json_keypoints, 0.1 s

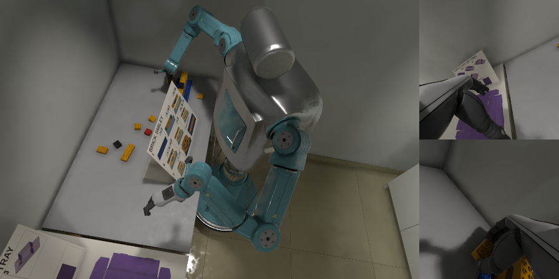R 206 -613 50, 1 0 -100, -31 -95 0, 44, tips 15 14 124, 21 75 126, 4 71 126. L 463 233 315, 0 0 -100, -100 0 0, 96, tips 15 12 123, 21 -106 124, 4 -106 125. Base. Camera 525 556 1232, -28 -48 -83, -93 35 11
{"right": {"points": [205.8, -612.9, 170.3, 216.5, -582.5, 50.4, 196.4, -643.3, 50.3], "thumb": [14.9, 14.3, 124.3], "index": [21.1, 75.3, 125.6], "middle": [4.2, 71.4, 125.7]}, "left": {"points": [463.8, 233.4, 434.5, 405.2, 233.3, 314.8, 521.2, 233.3, 314.3], "thumb": [15.2, 12.0, 123.1], "index": [21.2, -105.7, 124.2], "middle": [4.1, -106.2, 125.3]}, "base": [0.0, 0.0, 0.000]}

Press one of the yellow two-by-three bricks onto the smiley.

{"right": {"points": [234.5, -617.3, 182.3, 241.8, -593.6, 62.3, 228.4, -641.1, 62.3], "thumb": [16.3, 30.3, 121.6], "index": [20.6, 63.6, 123.3], "middle": [4.4, 64.8, 124.1]}, "left": {"points": [463.8, 233.0, 434.7, 405.2, 232.8, 315.0, 521.2, 232.9, 314.5]}, "base": [-0.1, 0.0, 0.000]}
